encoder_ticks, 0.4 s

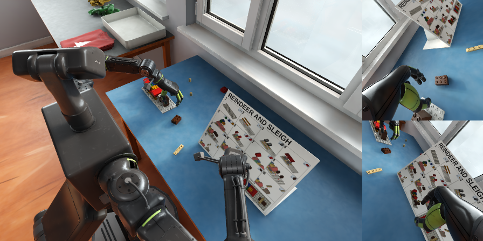R joints 82 82 -82 134 76 -55 21, 381 -243 145, 1 -1 -100, 82 57 0, 22, tips 15 21 124, 15 72 125, 6 43 74, -10 40 66, -21 39 60. L joints 58 69 -65 119 74 -54 7, 435 223 88, 0 -1 -100, -75 67 0, 44, tips 15 -17 124, 24 -76 126, 6 -76 125, -10 -40 66, -21 -39 60. Torso joints 328. Base. Camera 32 -482 875, 36 55 -75, 82 -57 -2
2979,2979,1110,3569,2909,1417,2288,22,15,21,124,15,72,125,6,43,74,-10,40,66,-21,39,60,2711,2833,1303,3402,2890,1438,2131,44,15,-17,124,24,-76,126,6,-76,125,-10,-40,66,-21,-39,60,328,0,0,2048

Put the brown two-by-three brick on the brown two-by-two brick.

2979,2979,1110,3569,2909,1417,2288,22,15,22,124,15,72,125,6,43,74,-10,40,66,-21,39,59,2718,2780,1299,3351,3004,1425,1902,44,15,-17,124,24,-76,126,6,-76,125,-10,-41,65,-21,-39,59,328,0,0,2048
